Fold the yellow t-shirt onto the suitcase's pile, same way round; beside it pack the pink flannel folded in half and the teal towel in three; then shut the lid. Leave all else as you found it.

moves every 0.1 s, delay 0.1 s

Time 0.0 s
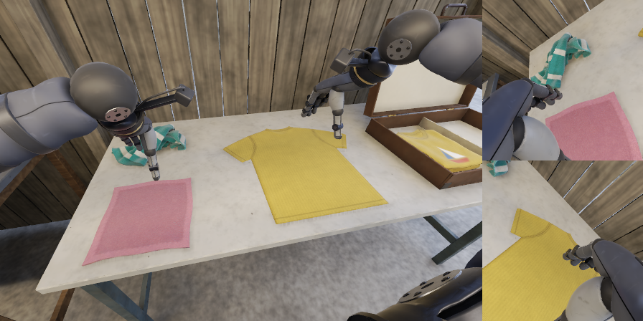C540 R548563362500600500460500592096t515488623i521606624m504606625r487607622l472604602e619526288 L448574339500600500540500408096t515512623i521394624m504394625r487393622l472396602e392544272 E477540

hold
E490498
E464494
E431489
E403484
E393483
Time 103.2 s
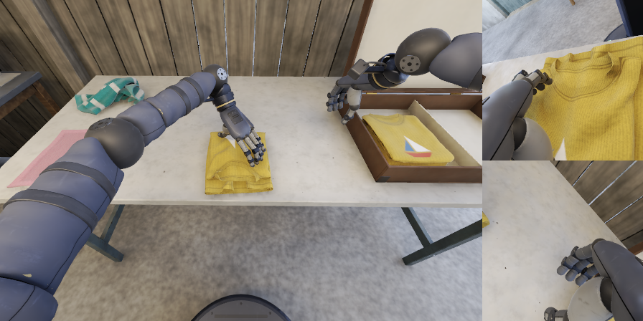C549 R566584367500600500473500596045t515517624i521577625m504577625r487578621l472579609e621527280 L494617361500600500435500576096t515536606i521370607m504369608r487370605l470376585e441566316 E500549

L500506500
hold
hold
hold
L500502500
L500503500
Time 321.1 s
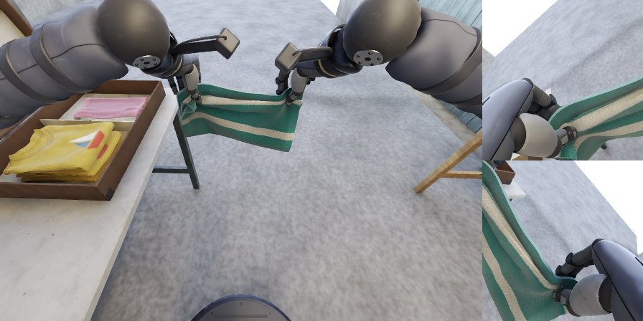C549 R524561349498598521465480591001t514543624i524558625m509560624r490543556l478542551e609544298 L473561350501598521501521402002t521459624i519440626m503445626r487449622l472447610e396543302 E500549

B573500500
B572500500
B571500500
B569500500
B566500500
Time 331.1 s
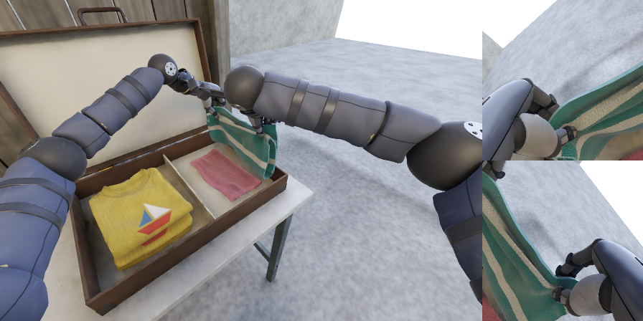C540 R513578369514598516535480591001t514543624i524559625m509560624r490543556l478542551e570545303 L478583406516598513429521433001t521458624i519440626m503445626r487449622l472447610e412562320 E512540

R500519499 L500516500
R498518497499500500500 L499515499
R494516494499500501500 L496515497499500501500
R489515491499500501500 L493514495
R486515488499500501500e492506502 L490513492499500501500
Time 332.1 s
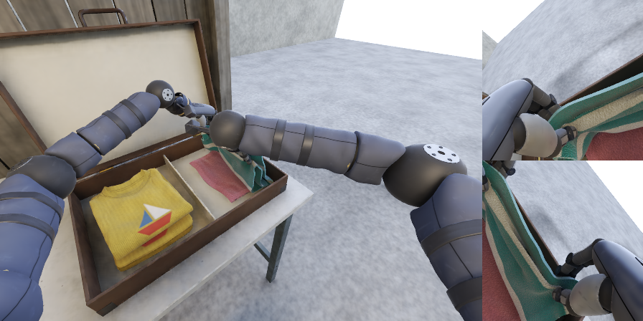C540 R503595360511599513536484592001t514543624i524559625m509560624r490543556l478542551e565555305 L471598400513599510428517432001t521459624i519440626m503445626r487449622l472447610e404569314 E512540

R487512489 L489510492
R487513489499500501500 L489511492498500502500
R487512489498500501500 L489510492
R488512489498500501500 L489510492499499501500e490500494
R488512490498500501500 L491509492499500501500e491498495
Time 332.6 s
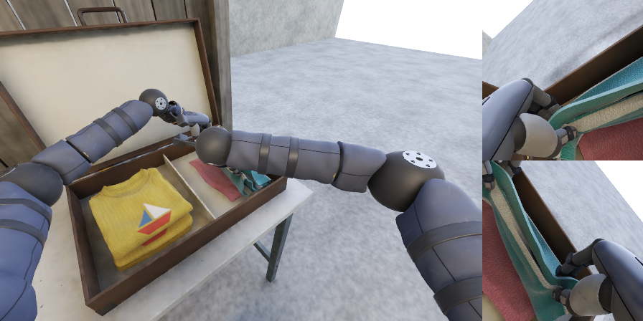C540 R495602354508599510537488592001t514543624i524559625m509560624r490543556l478542551e560558305 L465604395510599508428513432001t521459624i519440626m503445626r487449622l472447610e399570311 E512540

R489511490499500502500 L491508493498500502500
R490510491499500502500 L491508494
R490510491 L491507494499500502500
R490509491498500501500 L492507494
R491508492 L493506494499500501500
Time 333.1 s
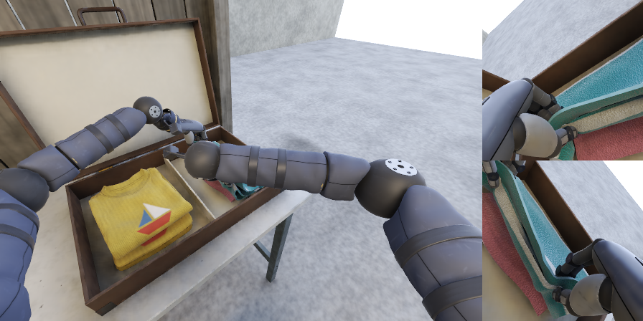C540 R489608349505600508537491592002t514543624i524559625m509560624r490543556l478542551e557562305 L460609391508600505427509432001t521459624i519440626m503445626r487449622l472447610e395571308 E512540

R492508493499500501500 L493506495498500501500
R493507494499499501500 L494505496
R496504496 L496503498
L498500500500499501500
hold
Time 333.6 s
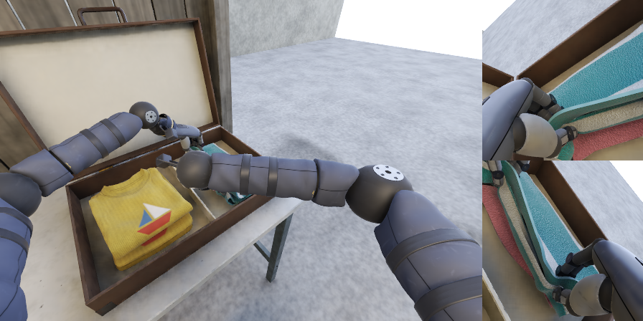C540 R486610347504600507536492593002t514543624i524559625m509560624r490543556l478542551e555564305 L458611389507600504427507432001t521459624i519440626m503446626r487449622l472447610e393571306 E512540

hold
hold
R498502497499500501500 L497501499
R495505494 L494503497
R494507494499500501500m496483492 L493505496499500501500
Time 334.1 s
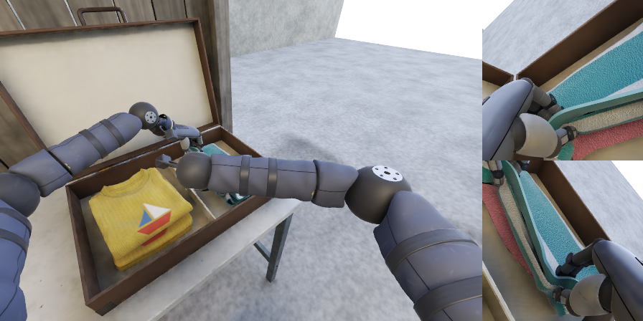C540 R485611346503600506537493593002t514543624i524559625m509560624r490543556l478542551e554565304 L457612389506600503428507431001t521459624i519440626m503445626r487449622l472447610e392571306 E512540

R495508495 L494507497
R497510496498500501500 L497508499499500502500
R499510497 L498508501499500502500
L499505501
hold
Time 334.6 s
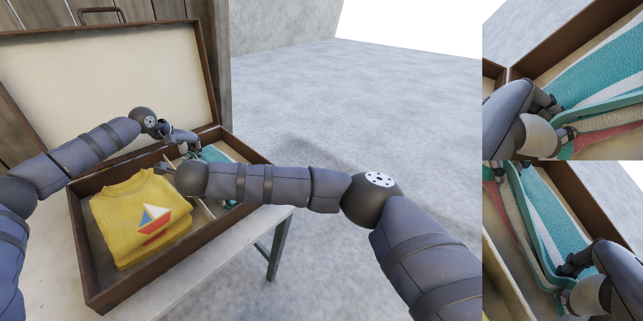C540 R483615344502600505537495593002t513543624i523559625m507560624r490543556l478542551e553568304 L455615388504600502427504432001t521459624i519440626m503446625r487449622l472447610e392572305 E512540

hold
hold
R500501499e502498500 L498501501t500462478m502511494
R499501499499500501500t506529485i498485494m498488495r500499502l500499501e502498500 L497501500t499472485i501518493m502506496r500496500l499496500
R499501498t503505496i499498498m499498499r500499504l501498505e502499500 L496501499499499501500t496495497i502503498m501495499r501492500l499490500
Rt502486500i500508500m499507501r500497507 L496501499t494514501i502492500m501487500r500481501l500486500
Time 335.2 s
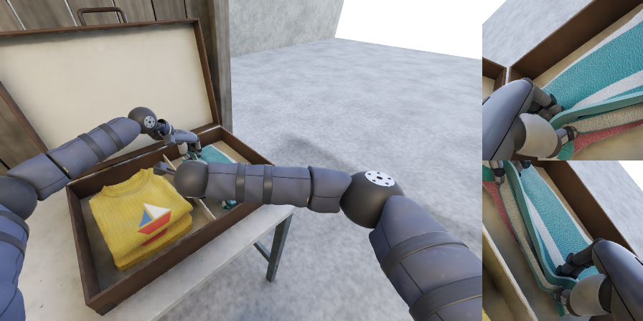C540 R483616344501600504537496593003t513542624i524559625m507560624r490542557l478541552e553567304 L455615387504600501427504431003t522460624i520439626m504444625r487446622l472444610e391572305 E512540

R499500498t502482500i500510500m500509501r500499505l501498507 L496501498t493517500i501491499m500486500r500485500l501486500
R499499499499499500500t501482501i500509501m500509502 L497500498t493518500i500491500m500487501r500491499
Rt500491500i500504500m500506501r500500502 L498500498t497510500i500493500m500491500r500497499l501494500
R500499500t500498500m500504501r500500502 L498500498t499502500
Ri500499500 L498500498
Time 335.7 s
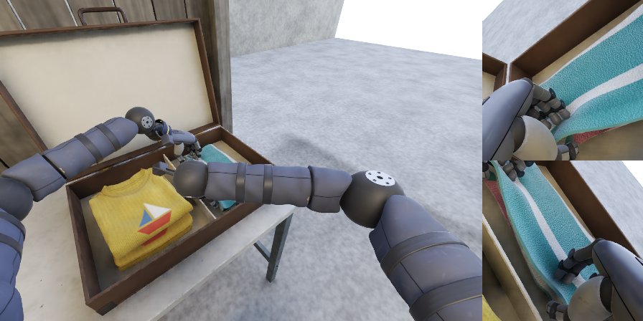C540 R483615343501600503536497593031t515524624i523569625m506570625r490541564l479539559e553567304 L453615386503600501428503431035t514478624i521429625m504427625r487431622l473429610e390572304 E512540

R499499499r500500502 L498500498499500501500t501497500
R499499499499500501500 L498500498i499500500m500502500
R498499499t500501500m499500500 L498499498i500502500m500504500
R498496499r500499501 L494498495
R496492497m500499500 L491497493i500503500m500503500
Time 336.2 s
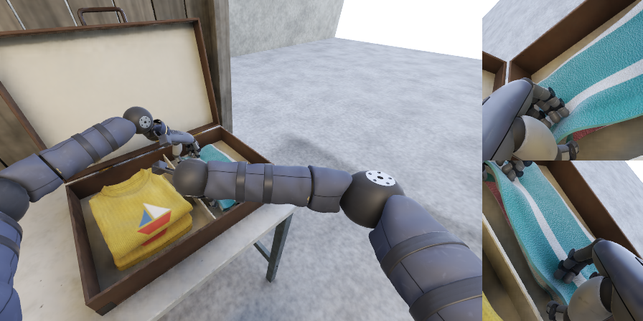C540 R482615343500600502536498593030t515525624i523568625m506571626r490541565l479539559e552567304 L452615385502600500428502431032t515476624i521428625m504429625r487430622l473428610e389571303 E512540

R495489496501500499500m500498500 L490494492i500503500
R495486496i500499500m501499500 L492489493501501499500t500495499r500504500l500504500
R496484497501500499500t500506499i500496499m500497499r500500499l500501499e496484501 L495484496501500498500t501488498i500505499m500502500
R498484498501500498500t500500501i501500500m500499500r500501500l500501500e496476502 L498481498501500498500t501486496i500506498m500503499r500504500l500504499
R499483499502500498500t500499500i500501500l500500501e496479501 L499480499502500498500t500505501i500499500m500499500r500497500l500497499e497494499
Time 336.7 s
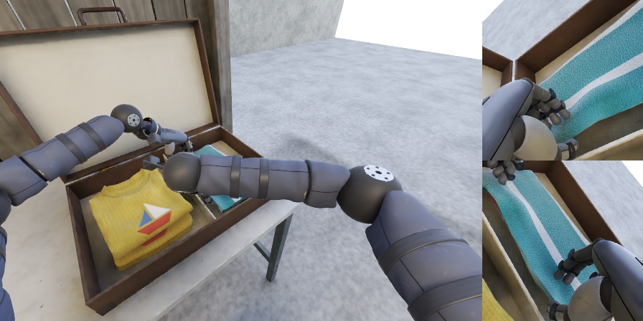C540 R480608341502600504536496593025t515528624i523566625m506568625r490540566l479539559e550560305 L448609382504600501428504431021t515468623i521433625m504432625r487434622l473432610e385570299 E512540

R500483499502500498500e496486501 L499481499502500498500
R500483499502500498500i500501500e496488500 L500480500502500498500m500498501
R500486499502500498500e496485499 L500484499501500498500
R500486500502500498500r500499500e497481499 L500484500502500498500t500501500e497496497
R500488500e498483499 L499488500
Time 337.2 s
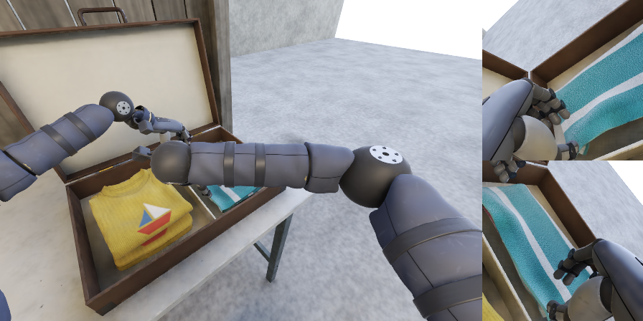C540 R480598341505600508536491593028t515525624i524568625m506568625r490541566l479539560e548550305 L447598382508600505428509431030t515476624i521431625m504431625r487430622l473428609e383565298 E512540

R499492500 L500491500501500499500
hold
R500500501 L500500500
hold
R502499499501500500500t500495500i500505500m500505500 L500499499t500505500i500496500m500496500r500495500l500496500
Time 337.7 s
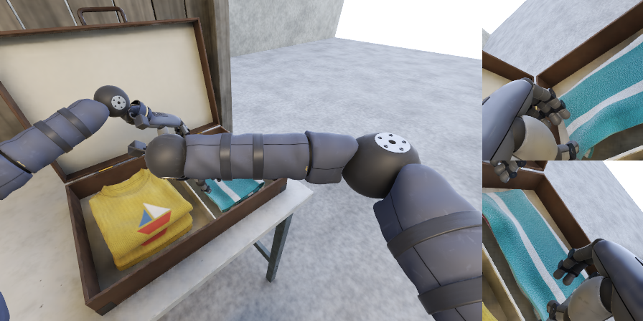C540 R480596341506599508536490593028t515525624i524568625m506568625r490540566l479539560e548548304 L447596382509599506428511432030t515475624i521431625m504431625r487430622l473428609e383565298 E512540

R509490498502500499500t500489500i500511500m500511500 L500495497500499500500t500510500i500490500m500490500r500490500l500492500
R517482498504500499500 L499490494501498500500
R522477497505500498500e521474497 L499487491501497500500l500494500
R525477497505499498500e522471496 L499486490501497500500
R529482497506499498500e527481496 L498486489501497500500
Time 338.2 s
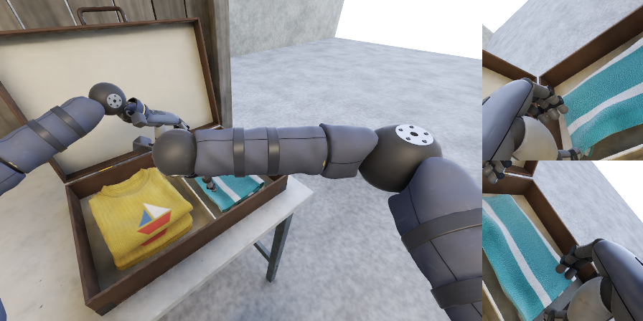C540 R487588340508599515535483592049t515515624i524579625m506579626r490540566l479539560e556539303 L447592379509599507430511429049t515485624i521421625m504421625r487421622l473419609e381563295 E512540

R532489498506499498500e530481494 L498487488501497500500
R535492498506499498500e531478491 L498489487501496500500
R537492498507499498500e533482490 L498490486502496499500
R540493498507499497500e536489489 L497492484502495499500
R542494498507499497500e538494488 L497493483502495500500
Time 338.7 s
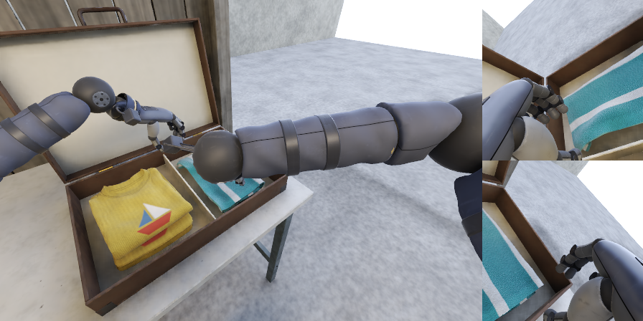C540 R508582340512595529532469590050t515515624i524579625m506579626r490540566l479539560e575531299 L446586371509599512436514424050t515485624i521421625m504421625r487421622l473419609e376561289 E512540

R544494499507499498500e540494485 L497494482502495500500
R546494499508499498500 L496494482502494499500
R547494499508499497500 L495494480501494499500
R548495500508499497500 L495494479501494500500
R549496501508499497500e543500471 L495495479502494500500
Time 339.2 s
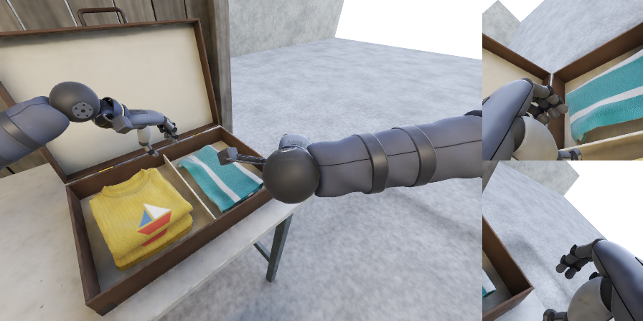C540 R531579340515590541529456585050t515515624i524579625m506579626r490540566l479539560e598530289 L444583362508598515444517419050t515485624i521421625m504421625r487421622l473419609e370558279 E512540

R550497501508499497500e542501467 L495495479502495500500
R549497501507499498500e543511465 L495495479502495499500
R549498501507499498500 L494496479502494499500
R549499502508499498500 L494498479502495500500
R548499502508499498500 L495498479501495500500
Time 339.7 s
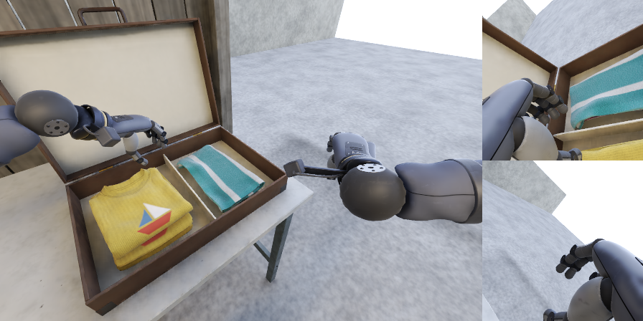C540 R558577341517582554525443578050t515515624i524579625m506579626r490540566l479539560e621535269 L441580350507598521454522414050t515485624i521421625m504421625r487421622l473419609e366555267 E512540

R546499502507499498500e529513456 L494498480501495500500
R545500502506499498500e523512457 L494498481501495500500
R542499503506500498500e519514461 L494499481501496499500
R540500503506500498500e516515463 L495499482501496499500
R537501503505499498500e512513466 L495500484501497500500
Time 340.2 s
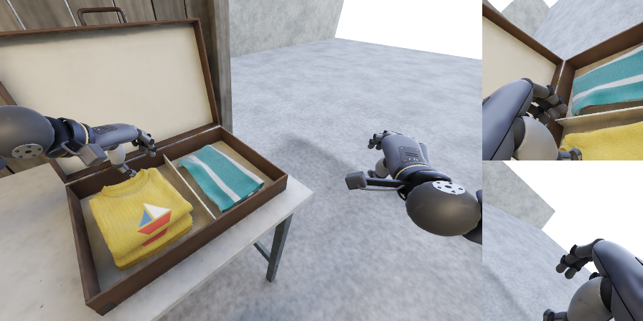C540 R582577343519574564522433571050t515515624i524579625m506579626r490540566l479539560e634543246 L438579340506597524461524411050t515485624i521421625m504421625r487421622l473419609e363551255 E512540

R532500503504499499500 L496500486501497500500
R519500501 L497500492
R506500500501500500500
R500500501 L500500501500500500500
hold
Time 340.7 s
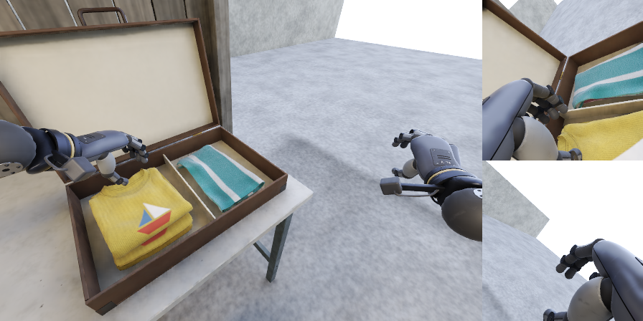C540 R594577344519571568520429568050t515515624i524579625m506579626r490540566l479539560e636546238 L436579335505597525465526410050t515485624i521421625m504421625r487421622l473419609e363550250 E512540

hold
L500500499
R500498500 L500498499
R500495500e500494501 L500495500e500495500
R500491500e500489501 L500491501e500490499
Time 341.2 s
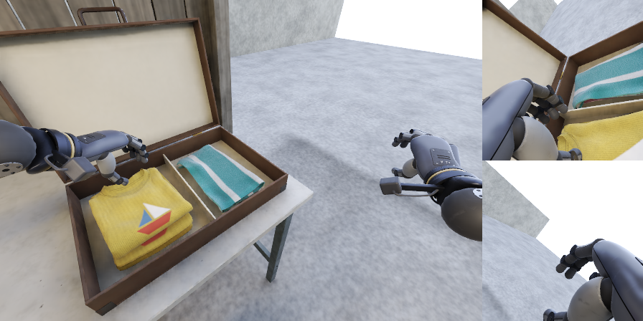C540 R594576344519571568520429568050t515515624i524579625m506579626r490540566l479539560e636546238 L436578335505597525465526410050t515485624i521421625m504421625r487421622l473419609e363550251 E512540

R500488500e500486501 L500488500e500486500
R500485500e500485500 L500485499e500485500
R500480500e500481500 L500480500e500481500
R500478499e500479500 L500479500e500479500
R500475499e500476500 L500475500e500477500
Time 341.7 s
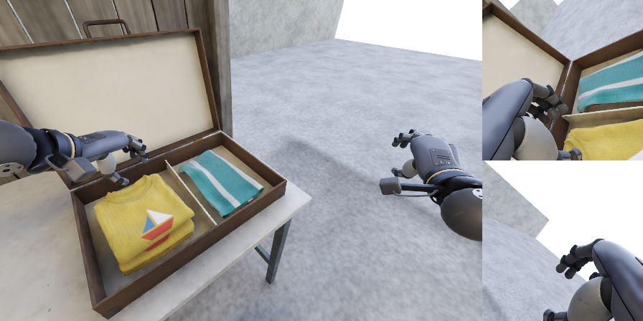C540 R594576344519571568520429568050t515515624i524579625m506579626r490540566l479539560e636546238 L436579335505597526465526410050t515485624i521421625m504421625r487421622l473419609e363551251 E512540

R500473500e500476499 L500473500e500477501
R500474500e500478500 L500474500e500479501
R500477500e500479500 L500478500e500479500
R500479500e500478500 L500478500e500478500
R500478500e500478501 L500478500e500478500
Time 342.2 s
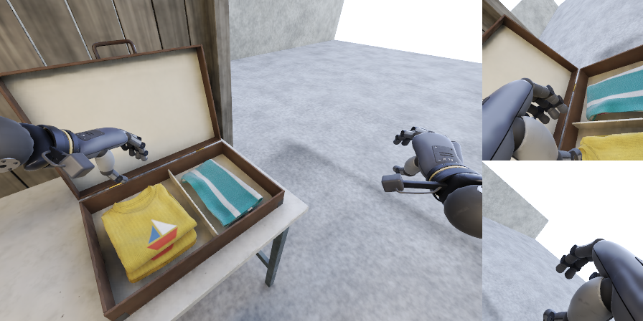C540 R594575344519571568520429568050t515515624i524579625m506579626r490540566l479539560e636546238 L436577335505597525465525410050t515485624i521421625m504421625r487421622l473419609e363551251 E512540

R500478500e500478501 L500478500e500478500
R500479500e500478501 L500479500e500477499
R500478500e500477501 L500478500e500477499
R500477500e500477500 L499477500e500477500
R500477500e500477500 L499477500e500477500
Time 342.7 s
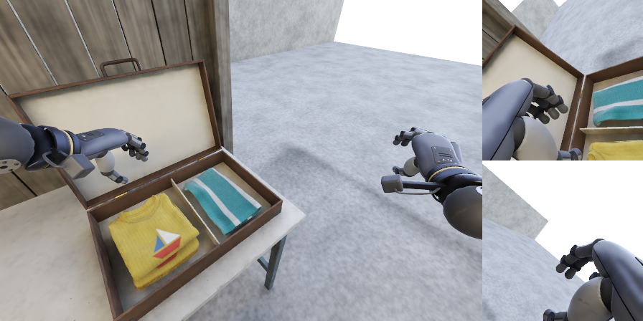C540 R594575344519571568520429568050t515515624i524579625m506579626r490540566l479539560e636546238 L436577335505597525465526410050t515485624i521421625m504421625r487421622l473419609e363551251 E512540

R500477500e500477500 L500477500e500477500
R500477500e500477500 L500477500e500477500
R500477500e500478500 L500477500e500477500
R500477500e500478500 L500477500e500478500
R500479500e500478500 L500479500e500478500
